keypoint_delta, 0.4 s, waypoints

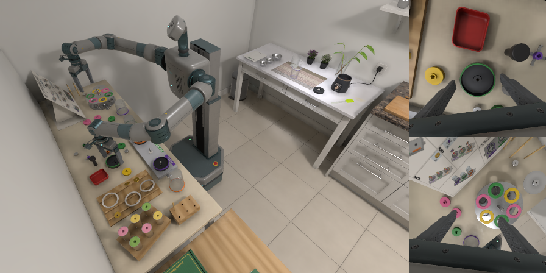R -823 840 1286, 0 100 0, 21 0 98, 108. L -542 1013 778, 0 100 0, -91 0 41, 114. Base. Camera 1048, 0 72 69, 100 0 0

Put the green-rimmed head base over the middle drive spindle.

R500500500 L499519500538500483465500516 B500500500
